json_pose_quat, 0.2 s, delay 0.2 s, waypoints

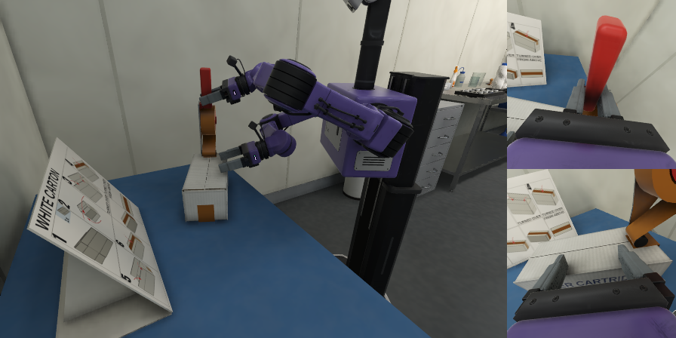R 505 79 127, 95 12 -29, 13 -99 -1, 94. L 573 -7 319, 94 5 -33, 11 -98 16, 26. Base. Camera 389 882 473, 1 -91 -42, -100 -2 1
{"right": {"position": [0.505, 0.079, 0.127], "rotation": [0.041, -0.800, -0.048, -0.596], "gripper": 0.094}, "left": {"position": [0.573, -0.007, 0.319], "rotation": [0.035, 0.811, 0.091, 0.576], "gripper": 0.026}, "base": [0.000, 0.000, 0.000]}

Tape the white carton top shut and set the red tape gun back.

{"right": {"position": [0.503, 0.079, 0.115], "rotation": [0.034, -0.801, -0.043, -0.596]}, "left": {"position": [0.573, -0.007, 0.315], "rotation": [0.033, 0.813, 0.089, 0.574], "gripper": 0.000}}
